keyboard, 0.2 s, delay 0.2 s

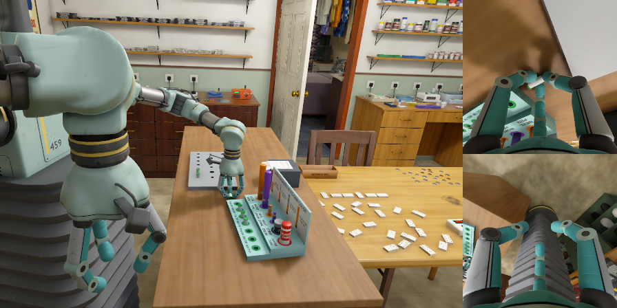R -136 290 323, 1 100 0, -99 1 -16, 43, tips 0 -29 147, 26 15 147, -25 15 146. L 22 578 1034, 0 100 -1, -11 1 99, 13, tips 0 14 146, 13 -7 146, -13 -7 146. Base. Camera 592, 2 37 93, 100 -4 0

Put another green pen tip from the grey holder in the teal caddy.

L> a10 r8 s4 q2 x13
